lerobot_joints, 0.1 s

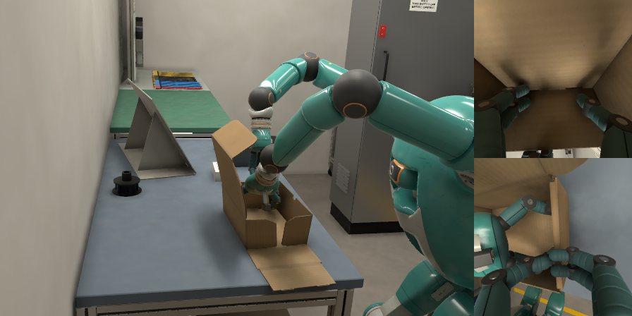R joints 129 72 -100 106 -62 59 -46, 506 -120 85, 0 34 -94, 16 -93 -34, 0, tips 0 -12 129, 12 3 128, -12 4 126. L joints 143 36 -129 97 -6 11 21, 527 -100 30, 12 -63 -77, 99 9 8, 72, tips 0 45 145, 12 -44 146, -12 -43 147. Torso joints 370. Base. Camera 696 1137 566, -9 -95 -31, -100 8 5
{"right_j1.pos": 129.5, "right_j2.pos": 71.9, "right_j3.pos": -99.7, "right_j4.pos": 106.4, "right_j5.pos": -62.3, "right_j6.pos": 59.2, "right_j7.pos": -46.2, "right_grip.pos": 0, "right_thumb_x.pos": 0.0, "right_thumb_y.pos": -11.8, "right_thumb_z.pos": 128.7, "right_index_x.pos": 11.5, "right_index_y.pos": 3.0, "right_index_z.pos": 127.6, "right_middle_x.pos": -11.5, "right_middle_y.pos": 3.9, "right_middle_z.pos": 126.2, "left_j1.pos": 142.9, "left_j2.pos": 36.2, "left_j3.pos": -129.2, "left_j4.pos": 96.9, "left_j5.pos": -6.5, "left_j6.pos": 10.7, "left_j7.pos": 21.3, "left_grip.pos": 57, "left_thumb_x.pos": 0.0, "left_thumb_y.pos": 45.2, "left_thumb_z.pos": 145.2, "left_index_x.pos": 11.5, "left_index_y.pos": -43.9, "left_index_z.pos": 146.0, "left_middle_x.pos": -11.5, "left_middle_y.pos": -43.1, "left_middle_z.pos": 147.1, "t1.pos": 369.5, "forward.pos": 0.0, "left.pos": 0.0, "turn_left.pos": 0.0}

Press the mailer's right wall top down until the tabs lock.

{"right_j1.pos": 128.8, "right_j2.pos": 71.8, "right_j3.pos": -100.0, "right_j4.pos": 106.6, "right_j5.pos": -62.6, "right_j6.pos": 58.6, "right_j7.pos": -46.5, "right_grip.pos": 6, "right_thumb_x.pos": 0.0, "right_thumb_y.pos": -14.0, "right_thumb_z.pos": 128.8, "right_index_x.pos": 11.5, "right_index_y.pos": 10.9, "right_index_z.pos": 130.4, "right_middle_x.pos": -11.5, "right_middle_y.pos": 12.9, "right_middle_z.pos": 131.2, "left_j1.pos": 142.8, "left_j2.pos": 35.8, "left_j3.pos": -129.1, "left_j4.pos": 96.6, "left_j5.pos": -6.4, "left_j6.pos": 10.6, "left_j7.pos": 21.5, "left_grip.pos": 56, "left_thumb_x.pos": 0.0, "left_thumb_y.pos": 45.1, "left_thumb_z.pos": 145.3, "left_index_x.pos": 11.5, "left_index_y.pos": -43.5, "left_index_z.pos": 146.0, "left_middle_x.pos": -11.5, "left_middle_y.pos": -41.9, "left_middle_z.pos": 147.1, "t1.pos": 369.6, "forward.pos": 0.0, "left.pos": 0.0, "turn_left.pos": 0.0}
